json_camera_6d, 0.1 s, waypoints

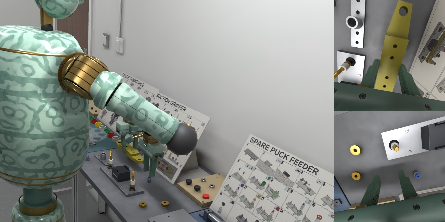R -65 221 1471, -7 95 30, -52 -29 81, 37. L -162 158 1712, -7 95 30, 86 -9 50, 40. Base. Camera 741, 7 -95 -30
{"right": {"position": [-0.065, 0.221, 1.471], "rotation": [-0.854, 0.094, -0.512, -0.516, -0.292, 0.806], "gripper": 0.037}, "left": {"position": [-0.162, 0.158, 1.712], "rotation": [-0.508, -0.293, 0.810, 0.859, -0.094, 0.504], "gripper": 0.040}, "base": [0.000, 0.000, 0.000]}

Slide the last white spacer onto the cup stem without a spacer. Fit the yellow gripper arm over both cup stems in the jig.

{"right": {"position": [0.021, 0.234, 1.483], "rotation": [-0.852, 0.098, -0.515, -0.519, -0.287, 0.805], "gripper": 0.037}, "left": {"position": [-0.170, 0.147, 1.643], "rotation": [-0.515, -0.295, 0.805, 0.854, -0.094, 0.512], "gripper": 0.032}, "base": [0.000, 0.000, 0.000]}
